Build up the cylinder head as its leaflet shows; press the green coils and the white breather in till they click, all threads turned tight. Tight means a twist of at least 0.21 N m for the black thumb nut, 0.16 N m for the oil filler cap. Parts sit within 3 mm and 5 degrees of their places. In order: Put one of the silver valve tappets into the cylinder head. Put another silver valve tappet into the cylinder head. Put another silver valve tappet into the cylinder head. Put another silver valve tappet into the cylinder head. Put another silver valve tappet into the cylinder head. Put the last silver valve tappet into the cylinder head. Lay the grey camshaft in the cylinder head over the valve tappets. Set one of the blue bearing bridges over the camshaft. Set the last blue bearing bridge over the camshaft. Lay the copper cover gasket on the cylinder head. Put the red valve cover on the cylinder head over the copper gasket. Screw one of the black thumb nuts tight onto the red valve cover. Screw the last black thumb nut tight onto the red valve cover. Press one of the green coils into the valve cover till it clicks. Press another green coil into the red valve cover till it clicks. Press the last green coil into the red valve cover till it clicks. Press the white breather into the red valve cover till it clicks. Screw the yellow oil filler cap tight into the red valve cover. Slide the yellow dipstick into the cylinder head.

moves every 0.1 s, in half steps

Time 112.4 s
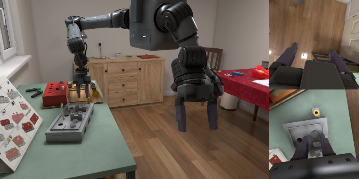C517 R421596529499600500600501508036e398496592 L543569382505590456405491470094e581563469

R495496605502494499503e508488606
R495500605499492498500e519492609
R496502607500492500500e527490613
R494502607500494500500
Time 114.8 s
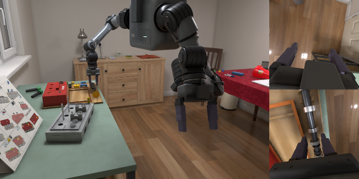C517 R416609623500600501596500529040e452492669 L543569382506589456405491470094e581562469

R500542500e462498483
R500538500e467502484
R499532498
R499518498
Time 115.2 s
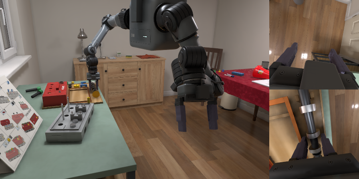C517 R416617623500600500596500529040e445492666 L543569382506589456405491470094e581562469

R500506500
hold
R500500500499500498460
hold
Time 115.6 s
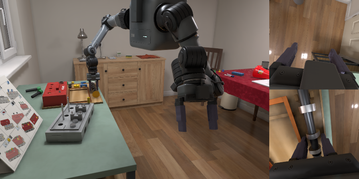C517 R416618623500600500596500529040e444492666 L543569382505590456405491470094e581562469

hold
hold
hold
hold
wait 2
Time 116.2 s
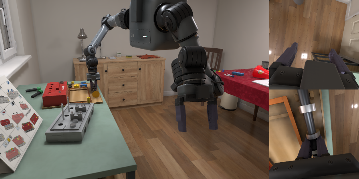C517 R416617623501600500596499529020e444493666 L543569382505590456405491470094e581562469

R500474500
R499448498
R499434482
R500430463498502501500
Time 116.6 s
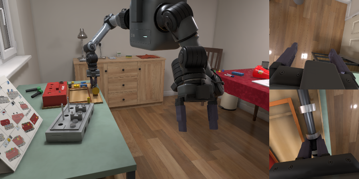C517 R417609622500600501596499529020e449491668 L544569382505590456405491470094e581562469

R501438434498504501500
R502454410500506500500
R503468396500504500500
R502476392498504499500
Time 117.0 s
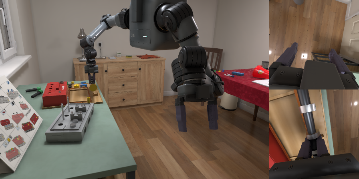C517 R417599604500600501597500525020e439492663 L544569382506589456405491470094e581562469

R504482393498504499500
R505484395498504499500
R504484393498506501500
R504484393498506501500e420508406
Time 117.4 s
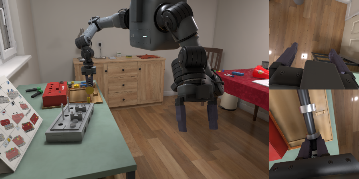C517 R419596580500600501598500520020e420497646 L544569382506589456405491470094e581562469

R504482391498504499500e427504400
R504482393498504499500e439506396
R507482395498504499500e448504392
R504482393498504499500e454486386
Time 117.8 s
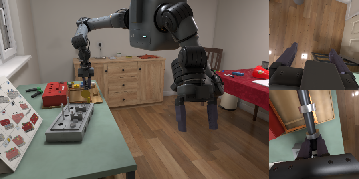C517 R420594556500600501599500516020e405498622 L544569382506589456405491470094e581563468

R504482393498504501500e462474384
R502482394496506501500e473470379 Le497496505
R505484395498506499500e485476386
R504482393498504501500e494490394
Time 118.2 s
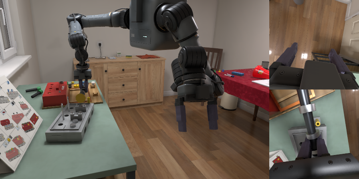C517 R421591533501600501599499512020e398493595 L544569382506590456405491470094e581562469

R504482393498504501500e502500400
R504484393498506499500e508496400
R504490393496506499500e515480396 Le498502499
R503500396496504501500e520484399
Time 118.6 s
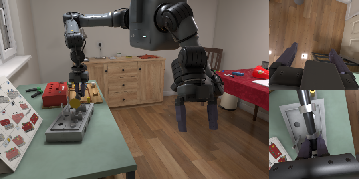C517 R422590509501600500600499507020e400491572 L544569382506589456405491470094e581563469

R502514415498504501500e522508421
R503530441e520526443
R500540469498502501500e515530463
R499540488e508524483
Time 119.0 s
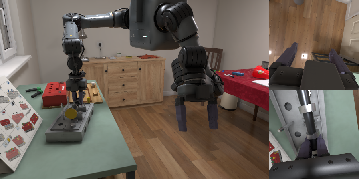C517 R423597494501600501600499505020e405495557 L544569382506589456405491470094e581562469

R498522499
hold
hold
hold
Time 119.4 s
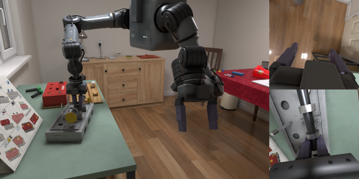C517 R423600494500600500600500505020e405497557 L543569382505590456405491470094e581563469

R498506501
R498518501
R500522500
R499516498
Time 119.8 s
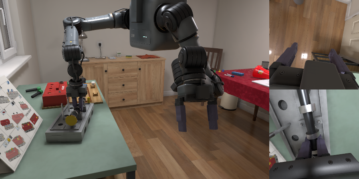C517 R423604494500600500600500505020e406500556 L544569382506590456405491470094e581563469

R498508501
R498498501
hold
hold
R499500498501502502511
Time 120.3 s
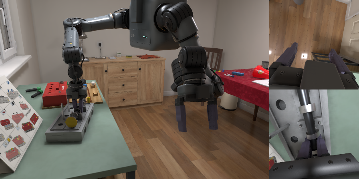C517 R423606494500600500600500505020e406501556 L544569382506590456405491470094e581563469

hold
R500500500500500500500
hold
hold
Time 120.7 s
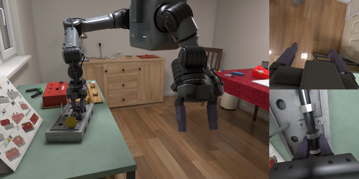C517 R423606494500600500600500504031e406501556 L543569382505590456405491470094e581563469

hold
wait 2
R500474500
R498448501
R496442507
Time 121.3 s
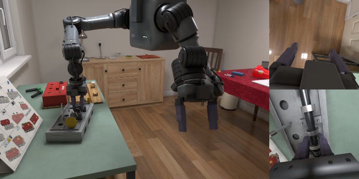C517 R423600494500600500600500504031e405498557 L543569382505590456405491470094e581563469

R496450518500498500500e489464520
R493464541500490500500
R485478566500480500500
R481494590502472499500
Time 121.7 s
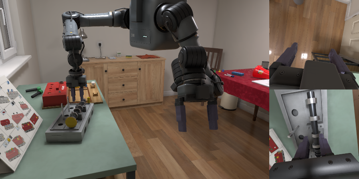C517 R421592503499600500599501512031e401491566 L543569382505590456405491470094e581563469

R480504601502468499500
R479510605500466500500e485484597
R477508606500464500500
R477508606500464500500
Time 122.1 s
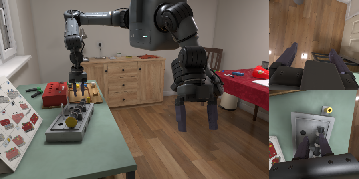C517 R417593523499600500594501534031e398488588 L543569382505590456405491470094e581563469

R477508606502464499500
R477508606502466499500e513492600
R479508605500466500503e521492606 Le502500499
R479508605500464500500e532510618 Le501494502
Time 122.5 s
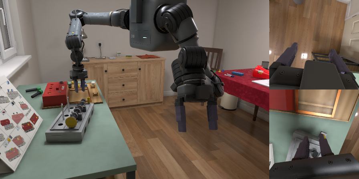C517 R411595550500600500579500561031e401487612 L543569382505590456405491470094e581563468

R477508606500464500500e542514617
R478512608500464500500e552520614 Le502500499
R477508606500464500500e560514608
R477508606502464499500
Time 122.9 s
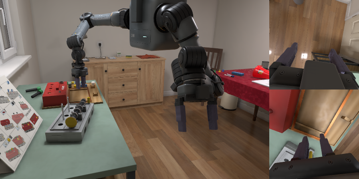C517 R406597574500600500560500580034e412490637 L543569382505590456405491470094e581563469

R476508604500464500500
R477508606500464500500
R478508608501464502500
R477508606501464502500
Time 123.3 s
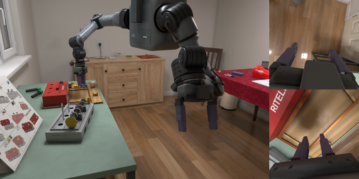C517 R401599598500600500536500593034e428492655 L543569382505590456405491470094e581563468

R476508604500464500500
R477508606500464500500
R477508606501464502500
R477508606502464501500
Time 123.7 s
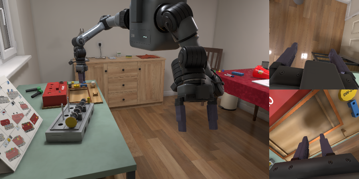C517 R395601621500600499509501600034e442493665 L543569382505590456405491470094e581563468

R477510606502464499500
R477508606500464500500
R478510603500464500500
R480518593501468502500
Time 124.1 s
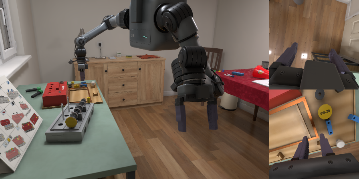C517 R391603645500600499482501598034e448493668 L543569382505590456405491470094e581563468

R482528578501476502500
R490536548502486499500
R495536520
R499524504
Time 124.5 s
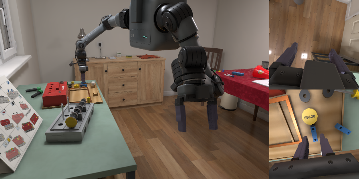C517 R388610657500600500470500595034e444493666 L543569382505590456405491470094e581563468

R501508502
hold
hold
R499512498
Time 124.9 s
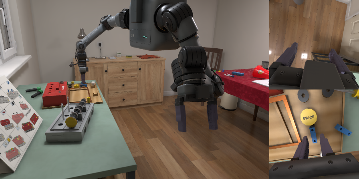C517 R388611657500600500470500595034e444493666 L543569382505590456405491470094e581563468

R499526498
R501530498498502501500
R501526498
R500514500
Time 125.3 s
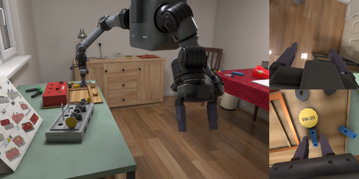C517 R388617657500600499471501596034e440494663 L543569382505590456405491470094e581563468

R500504500
hold
R500500500500500500493
R500500500
hold
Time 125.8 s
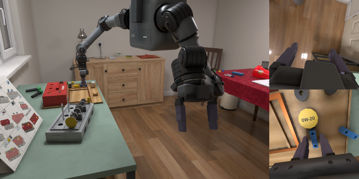C517 R388617657500600499471501596034e440494663 L543569382505590456405491470094e581563468

hold
R500500500500500500493
hold
R500500500500500500493
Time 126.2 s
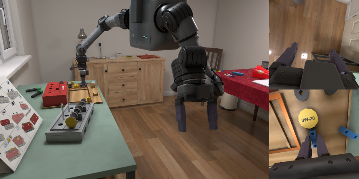C517 R388617657500600499471501596020e440494663 L543569382505590456405491470094e581563468

hold
R500500500500500500494
hold
R500500500500500500494
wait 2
R499476498
R502450491
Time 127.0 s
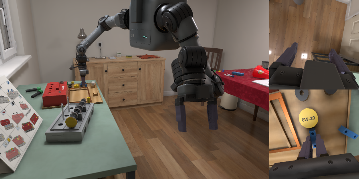C517 R388617657500600499471501596016e441493664 L543569382505590456405491470094e581563468

R506442476
R508446454500502500500
R514458428500504500500
R518468408
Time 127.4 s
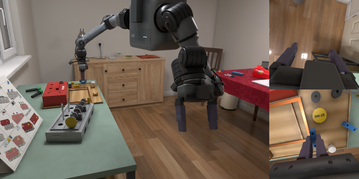C517 R390604646499600500472500596016e447492667 L543569382505590456405491470094e581563468

R520478399499504498500
R520486397499506498500
R522490397500504500500
R522490397500504500500
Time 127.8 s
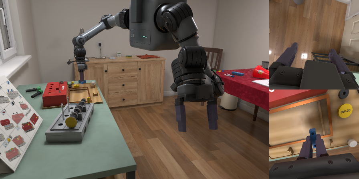C517 R395600624499600500475500597016e442492665 L543569382505589456405491470094e581563468

R522490397500504500500
R519488395500504500500
R522488397499504498500
R520490397499504498500e435500451
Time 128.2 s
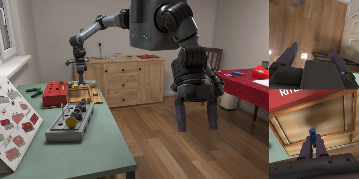C517 R399597600500600500479500598016e431493657 L543569382506589456405491470094e581563468

R520490397500504500500
R519488395500506500500
R522490397
R522490399498504501500
